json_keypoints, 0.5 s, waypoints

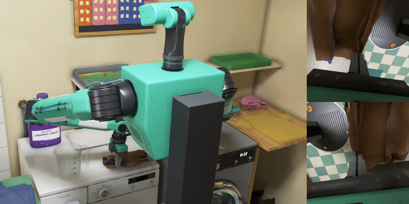R 358 -104 49, -1 3 -100, 100 0 -1, 2. L 378 61 48, 0 3 -100, -100 3 0, 2. Base. Camera -1005 691 991, 80 -47 -38, -49 -87 5
{"right": {"points": [358.7, -107.0, 169.4, 346.7, -103.9, 49.6, 368.8, -104.0, 49.4]}, "left": {"points": [377.7, 57.0, 167.6, 367.2, 61.2, 47.7, 389.2, 60.7, 47.7]}, "base": [0.0, 0.0, 0.000]}

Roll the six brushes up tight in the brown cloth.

{"right": {"points": [369.2, -107.3, 189.4, 358.9, -104.3, 69.5, 378.9, -104.5, 69.5]}, "left": {"points": [390.6, 56.2, 187.6, 379.3, 60.7, 67.8, 399.3, 60.2, 67.6]}, "base": [-0.1, -0.4, 0.000]}
